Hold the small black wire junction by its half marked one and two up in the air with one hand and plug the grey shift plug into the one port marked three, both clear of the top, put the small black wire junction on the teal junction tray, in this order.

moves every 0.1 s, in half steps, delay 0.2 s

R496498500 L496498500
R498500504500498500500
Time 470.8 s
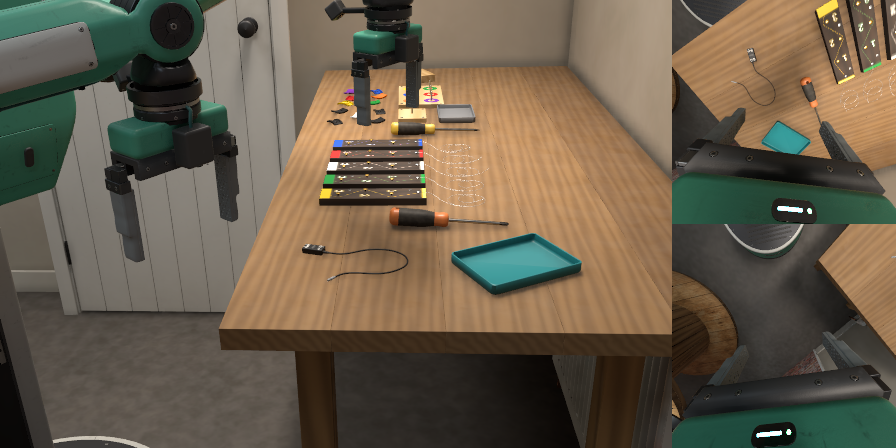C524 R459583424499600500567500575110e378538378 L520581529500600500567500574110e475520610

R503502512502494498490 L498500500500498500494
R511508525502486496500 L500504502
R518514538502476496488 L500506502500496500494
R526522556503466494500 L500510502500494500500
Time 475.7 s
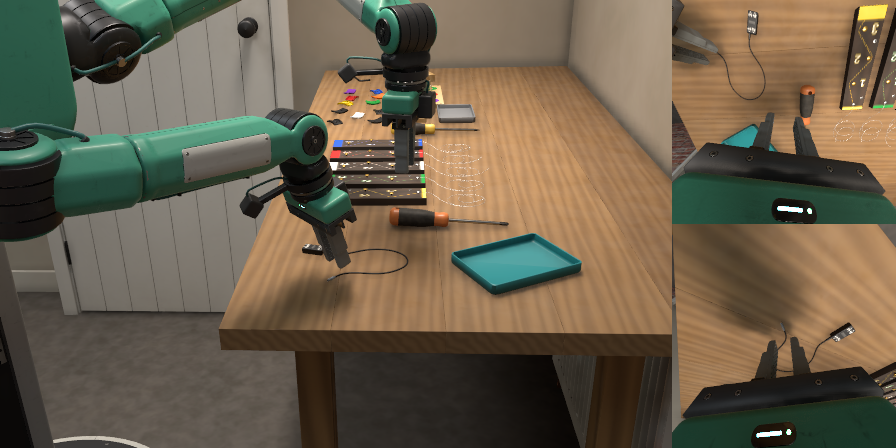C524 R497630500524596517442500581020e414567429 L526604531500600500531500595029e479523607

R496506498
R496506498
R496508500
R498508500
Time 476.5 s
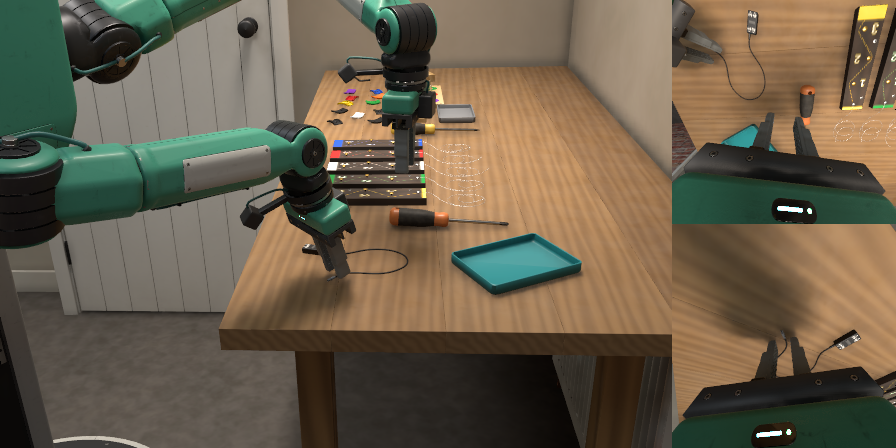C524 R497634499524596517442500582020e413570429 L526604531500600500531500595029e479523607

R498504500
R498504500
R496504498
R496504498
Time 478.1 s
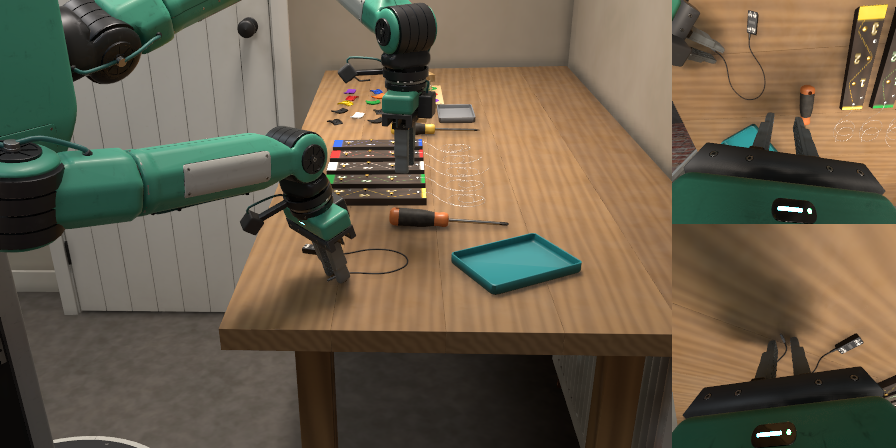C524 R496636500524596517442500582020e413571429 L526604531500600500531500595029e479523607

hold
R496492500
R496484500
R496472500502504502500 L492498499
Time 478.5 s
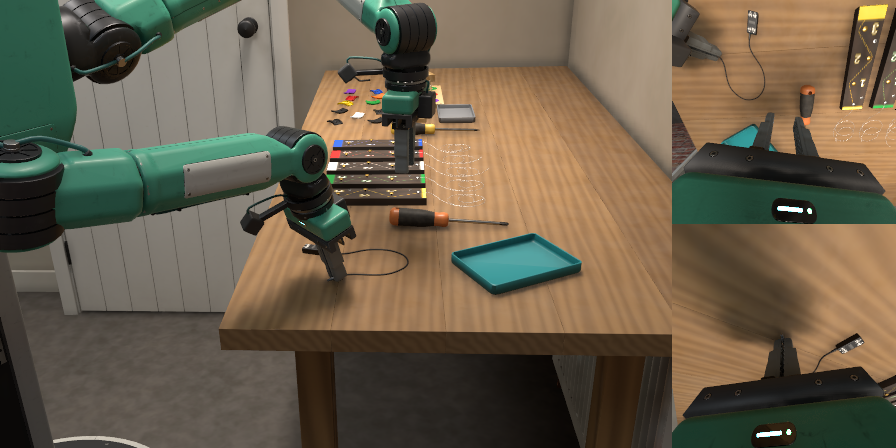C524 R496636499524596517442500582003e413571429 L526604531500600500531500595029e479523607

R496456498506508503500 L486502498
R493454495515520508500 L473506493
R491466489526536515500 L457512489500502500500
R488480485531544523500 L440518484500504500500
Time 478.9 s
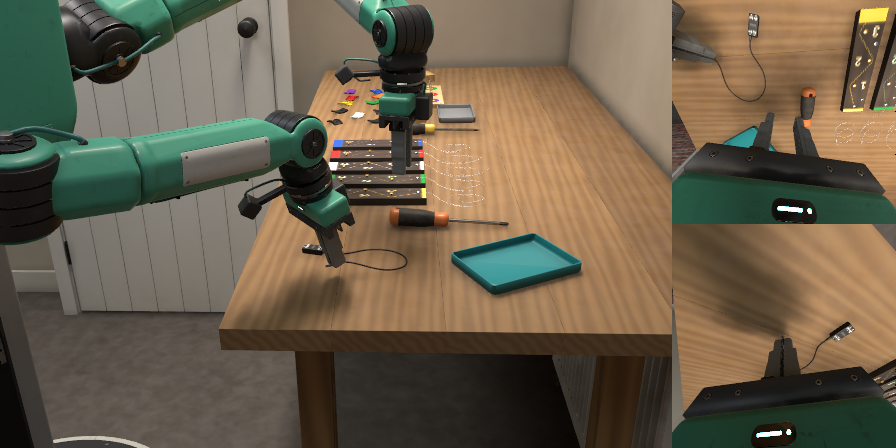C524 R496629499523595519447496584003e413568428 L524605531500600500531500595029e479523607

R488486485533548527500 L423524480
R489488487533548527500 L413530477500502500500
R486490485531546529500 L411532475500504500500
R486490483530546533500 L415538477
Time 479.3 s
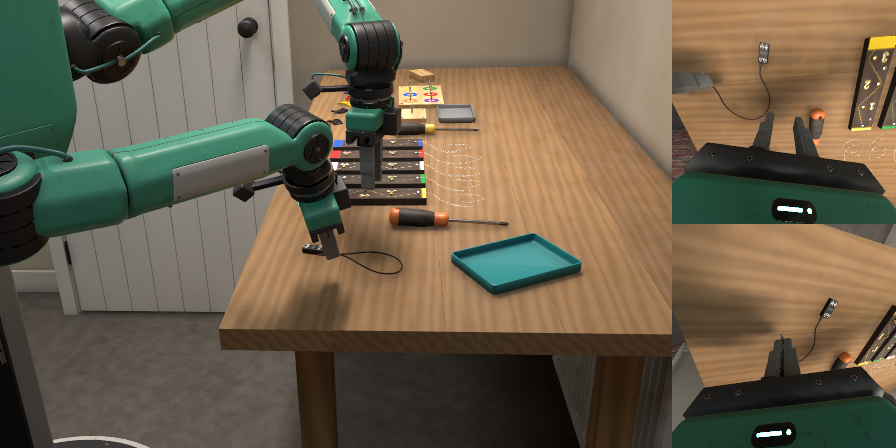C524 R494625496515592535481468593003e411571422 L510610527500600500533500594029e479524608

R488490485528544535500 L428544482500502502500
R489490487526540533500 L446546488498502502500
R489492489524536532500 L461548490
R491492491517528526500 L473540495
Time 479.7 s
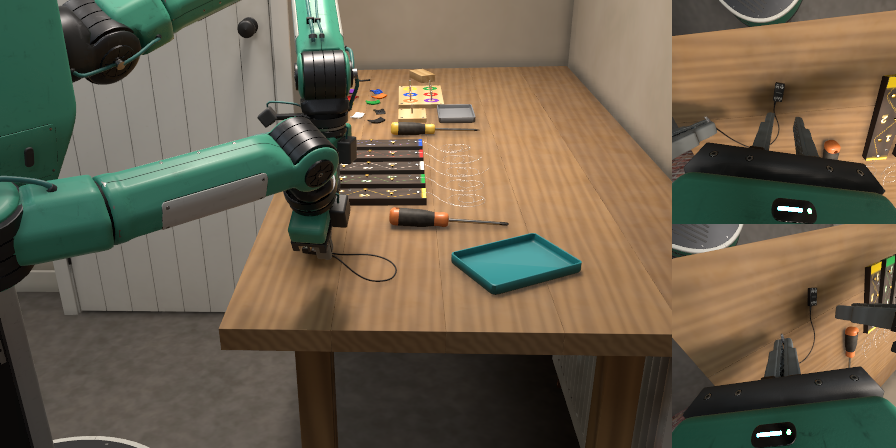C524 R492623493508586551524449583003e408576418 L494620522500600501535499594029e481522604

R493494493512518517500 L484524498
R496496496507510509500 L490512497
R496496500
hold
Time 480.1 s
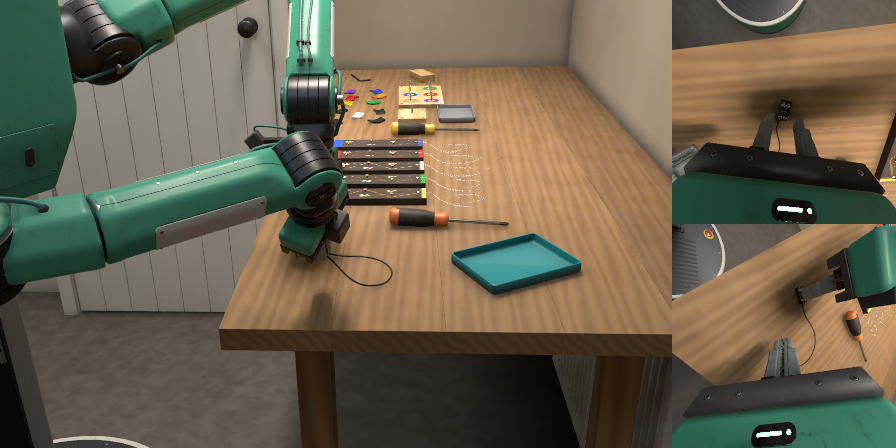C524 R491622491504580560547446569003e406580415 L489628521500600500535500594029e485523599

hold
hold
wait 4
L500500500500504500500
L504504498500508500500
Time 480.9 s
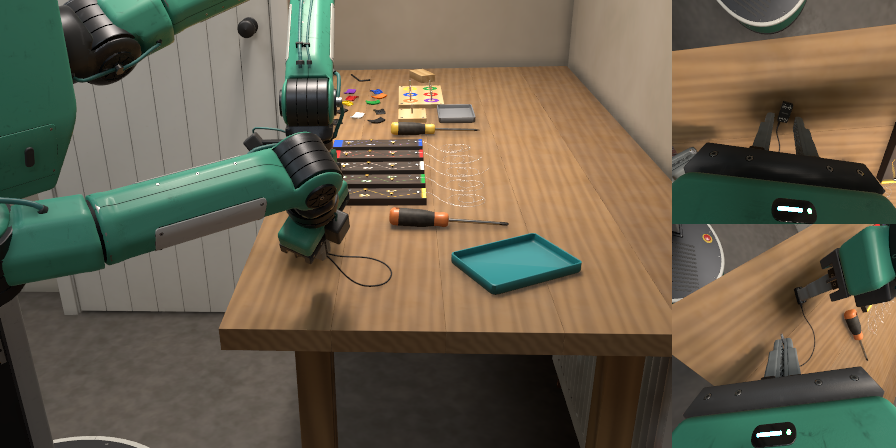C524 R491622491503580560548446569003e406580415 L489628520500600500535500593029e485523599

L508510497500514500500
L510516497500516500500
L506520497500510500500
L502520498500504498500
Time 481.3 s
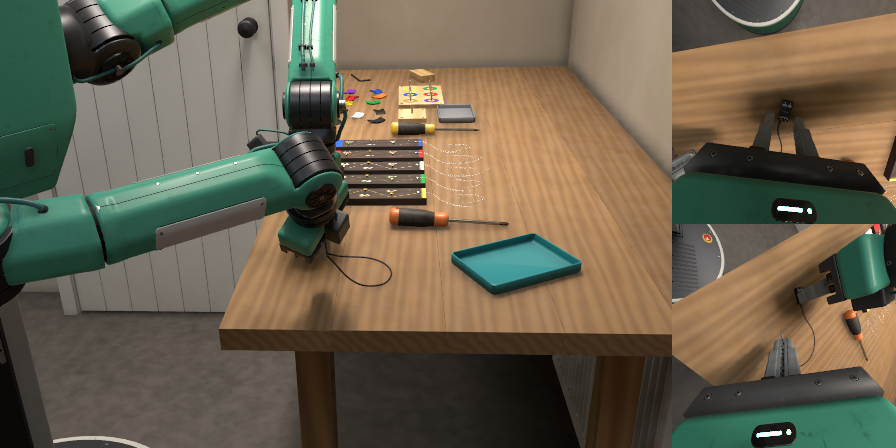C524 R491622491503580560548446569003e406580415 L491630520499600500543500590029e486523596

L498518500500502498500
L496512500
L496506500
L498500498500500500500
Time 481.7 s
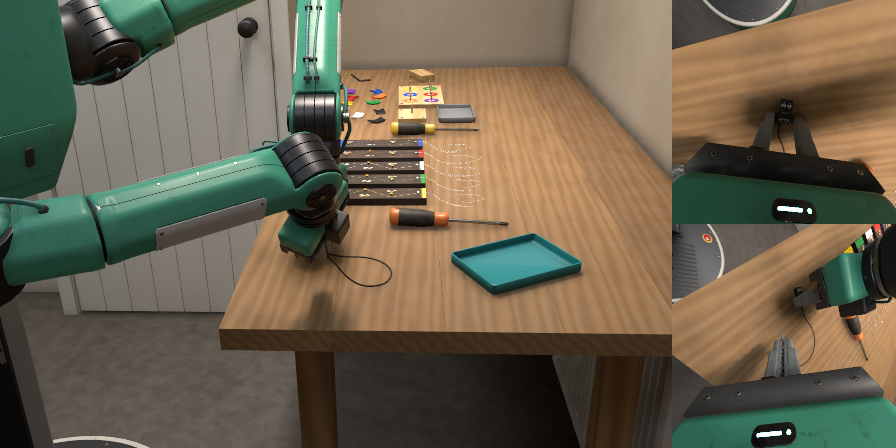C524 R491622491503580560548446569003e406580415 L492635519500600500546500589029e488524594

hold
hold
L496498502500500500471
hold
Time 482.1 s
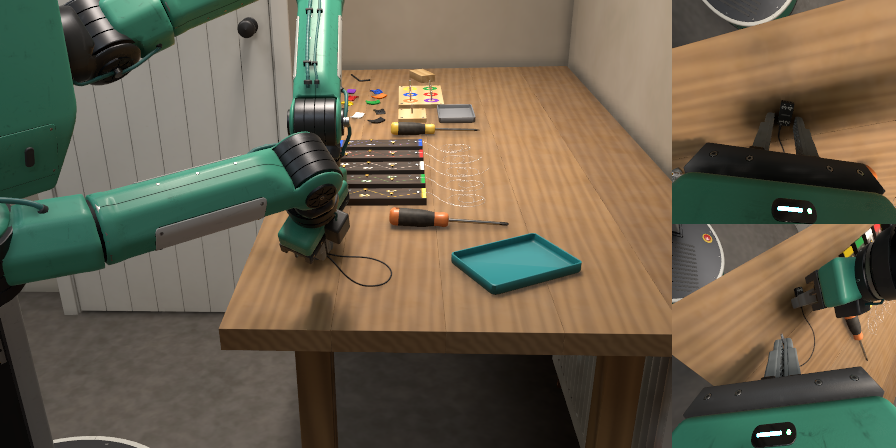C524 R491622491503580560548446569003e406580415 L492636519500600500546500589029e488524593

L498496500
hold
hold
hold
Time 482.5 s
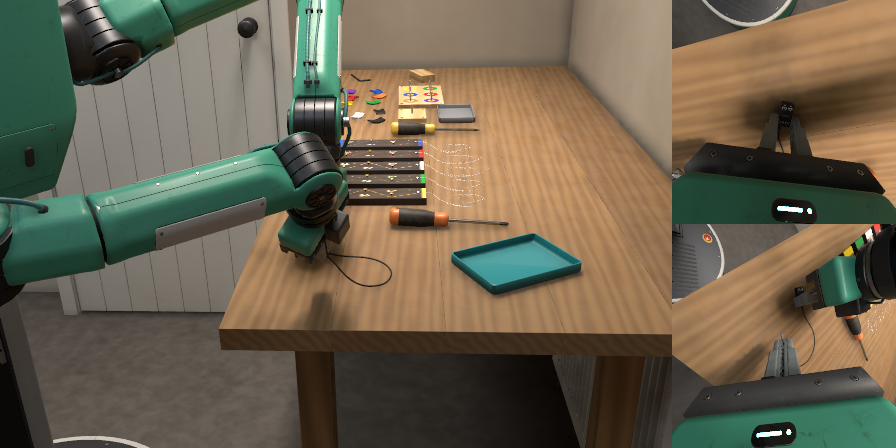C524 R491622491503580560548446569003e406580415 L492636520500600500546500589017e488524593

R496496500500506504500 L498496500
R496494502501514510500 L498494500
R494492503502526520500 L496488500
R493492507503538528500 L496482500
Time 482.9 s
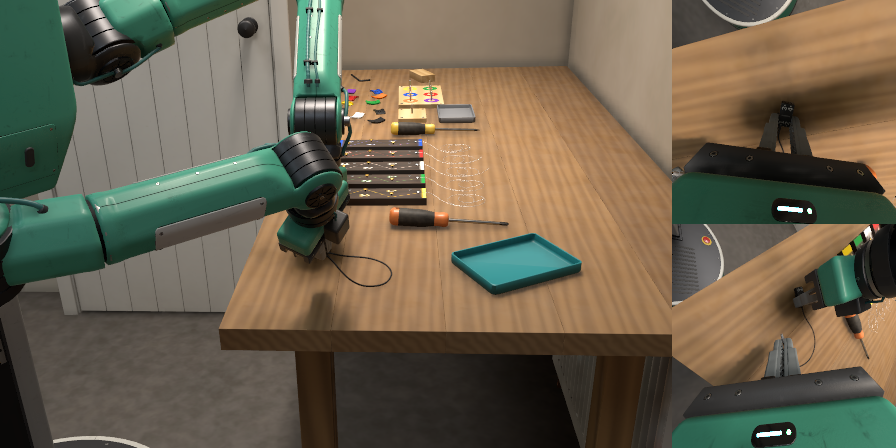C524 R491622491503580561552447567003e406580415 L492635519500600500546500589017e488524593

R493490507506546534500 L498478500
R493488507506548538500 L498474498
R493488507506548540500 L500468496498500502500
R493488509506550540500 L503466492492500503500
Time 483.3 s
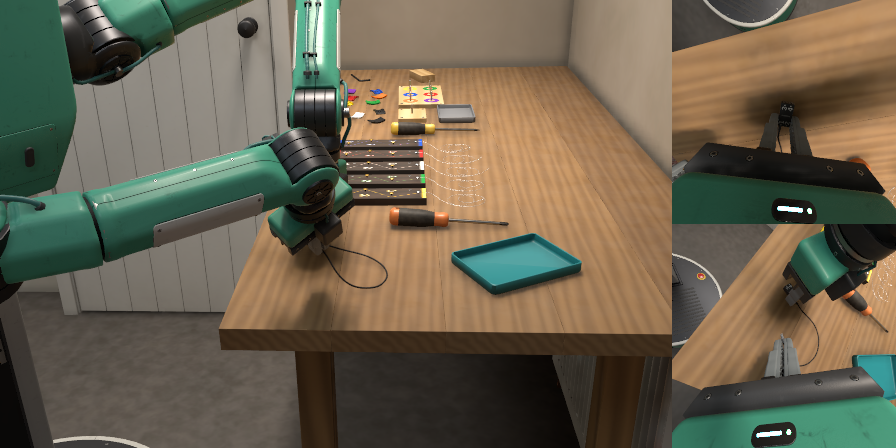C524 R490620493504578562580461545003e405579414 L492632519500600500546500589017e487524595

R495488509506550540500 L508468485487500505500
R493488509506548540500 L512472479483500508500
R493488509507548542500 L517476472477500511500
R495488507507548542500 L519478470473500513500
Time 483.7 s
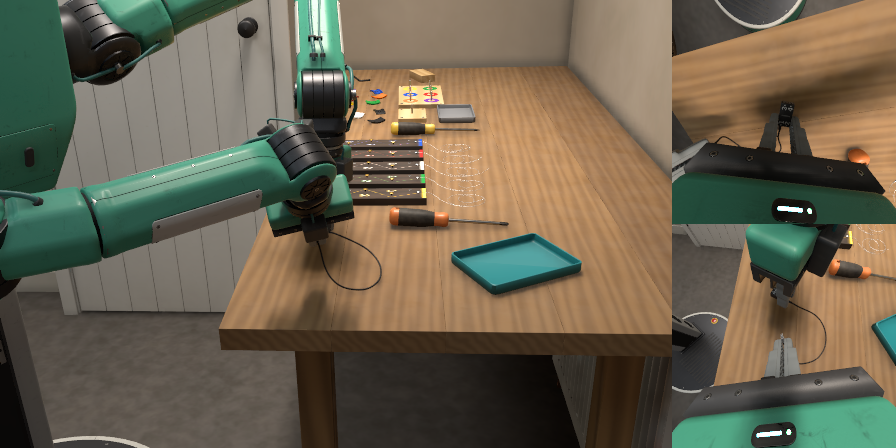C524 R489618495504577564599488509003e405578414 L493625517496600493546508588017e484525601

R495488507507548542500 L519478468473498515500
R493488507507550542500 L518478466473498513500
R493488507507548542500 L519478468473500513500
R491488509507546542500 L519478468473500513500
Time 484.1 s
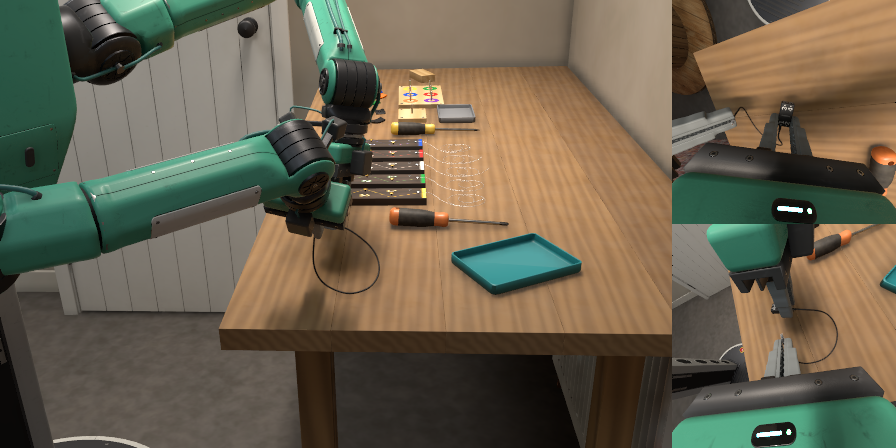C524 R489615496504575566594521472003e406576413 L498620510485595473543530585017e482532607

R493488509505546542500 L517478470473500513500
R493488507505548544500 L517480472475500513500
R493488507507546544500 L515482474477498511500
R493488509507546544500 L512482477479498508500
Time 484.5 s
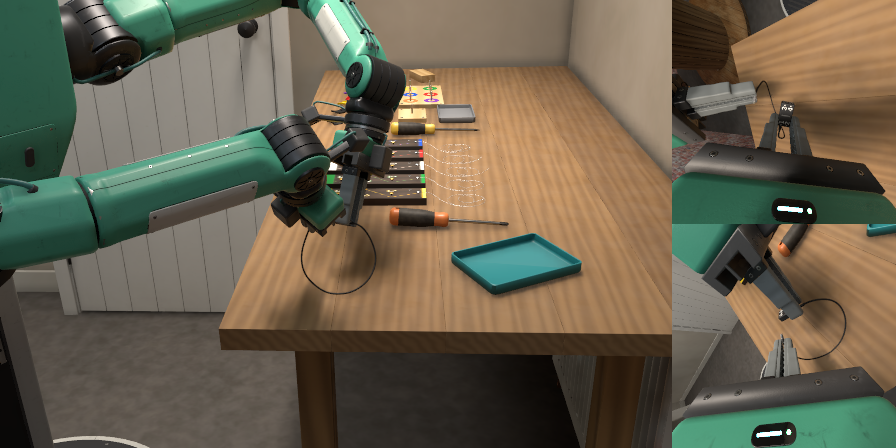C524 R488613498504573568566550443003e405574412 L502616503476586455539551576017e482537609

R493488509507546544500 L510484479481498508500
R493488509507544544500 L504486481485500508500
R493488509507544544500 L498488484487500507500
R495488509505544544500 L491490487488500505500
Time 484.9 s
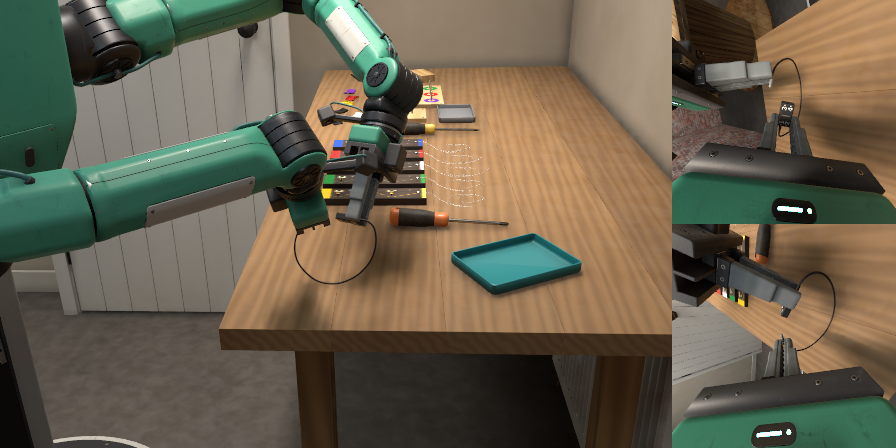C524 R487611500504571570522568430003e405572411 L505613498470576442534565568017e483539609

R499490508505542542500 L485492492
R505490510506536536500 L482496498
R511492509504520520500 L486496500
R515496506501506508500 L490498499
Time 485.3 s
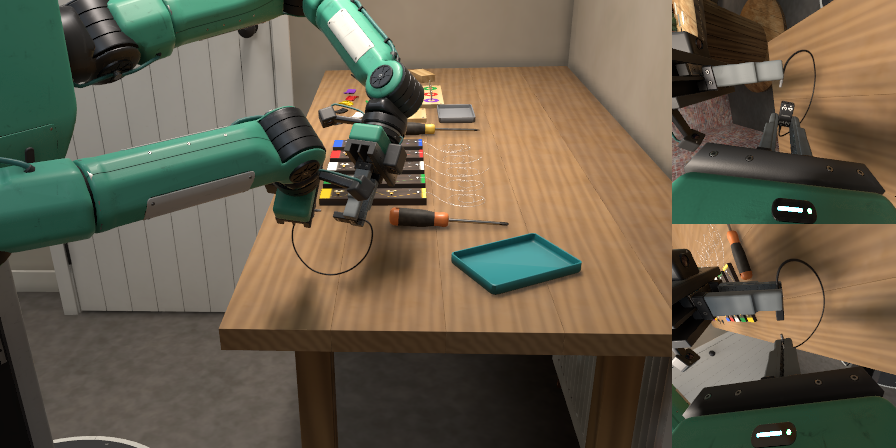C524 R487609502504569572476571433003e406569411 L504611496468571437532571563017e483541609

R508498503 L494498501
hold
hold
hold
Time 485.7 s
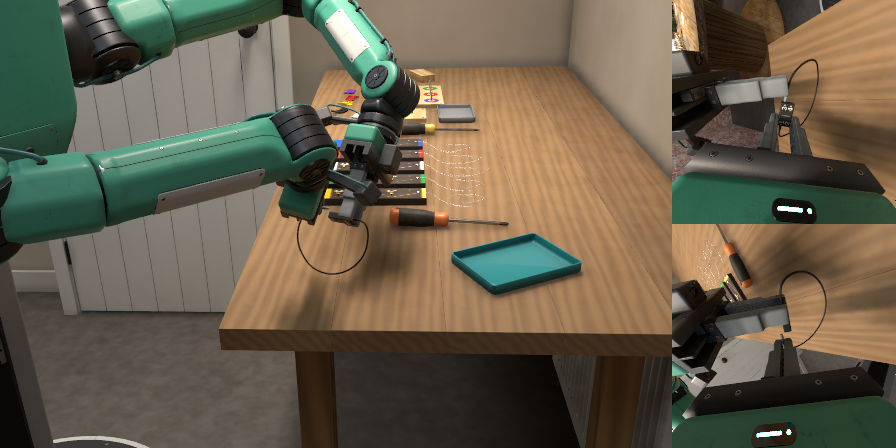C524 R489609503504569572467569436003e408568414 L503611496468571437532571563017e482541609

hold
R498498500
hold
hold
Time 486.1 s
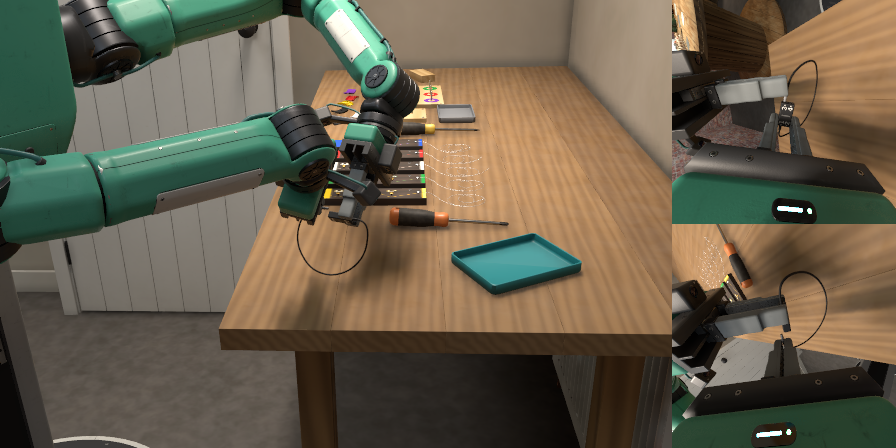C524 R489609503504569572467569436003e408568414 L503611496468571437532570563017e482541609

hold
R496502496
R495506494
R495506494
R493506495
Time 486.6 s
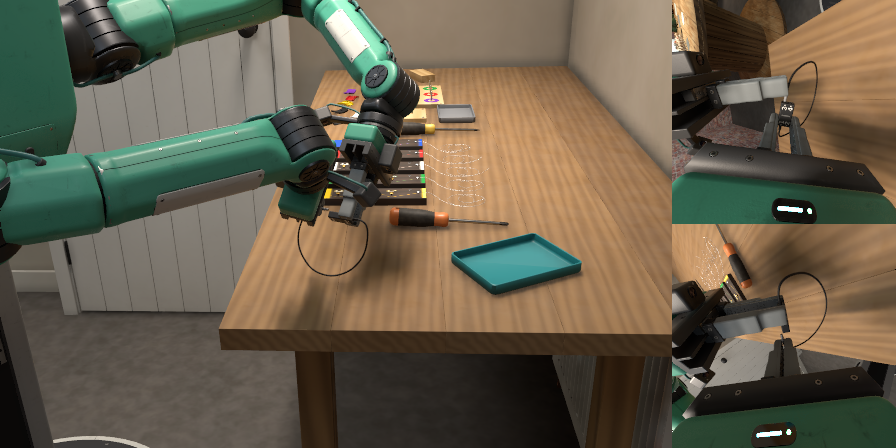C524 R489609503504569572467569436003e408568414 L503611496468571437532570563017e482541609

hold
hold
hold
hold
